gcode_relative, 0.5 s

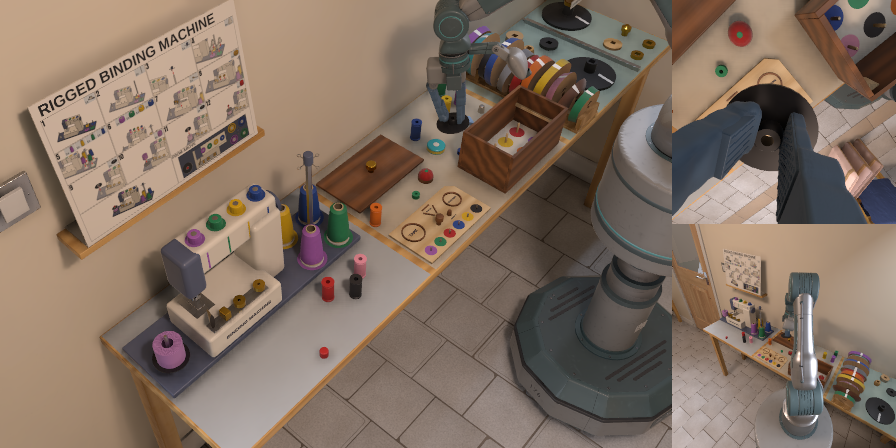R 341 434 246, -15 -9 -98, -63 -75 17, 19. Base. Camera -652 1376 1341, 57 -36 -74, -52 -85 0

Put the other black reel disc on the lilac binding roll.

G91 G1 X0.0 Y-0.5 Z0.2 A0.0 B0.0 C0.0 S11.0
M100 (base) -41.9 137.7 0.2
